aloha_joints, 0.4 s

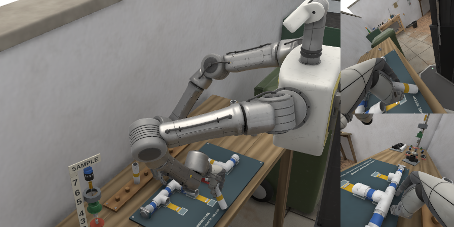R joints 76 14 -131 56 12 38 92, 551 85 39, -41 5 -91, 14 99 -1, 16, tips 15 28 134, 16 73 135, 7 47 80, -11 44 72. L joints 75 51 -135 120 -31 -6 82, 316 113 81, -7 1 -100, 14 99 0, 12, tips 15 -29 134, 17 -67 136, 7 -48 67, -11 -46 60. Torso joints 921. Base. Camera -135 1336 1245, 40 -75 -52, -89 -45 -4
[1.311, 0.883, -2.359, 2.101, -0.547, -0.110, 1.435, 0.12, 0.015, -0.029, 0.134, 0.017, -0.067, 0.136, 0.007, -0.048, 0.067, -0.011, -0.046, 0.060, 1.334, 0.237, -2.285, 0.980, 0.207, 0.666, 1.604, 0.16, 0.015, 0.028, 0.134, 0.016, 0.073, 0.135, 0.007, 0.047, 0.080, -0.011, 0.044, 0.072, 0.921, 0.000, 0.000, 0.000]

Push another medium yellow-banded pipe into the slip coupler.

[1.246, 0.850, -2.261, 1.929, -0.503, 0.017, 1.403, 0.00, 0.016, -0.039, 0.132, 0.018, -0.056, 0.133, 0.007, -0.048, 0.068, -0.011, -0.046, 0.061, 1.321, 0.234, -2.281, 0.983, 0.204, 0.648, 1.594, 0.16, 0.015, 0.028, 0.135, 0.016, 0.074, 0.135, 0.007, 0.047, 0.081, -0.011, 0.044, 0.072, 0.921, 0.000, 0.000, 0.000]
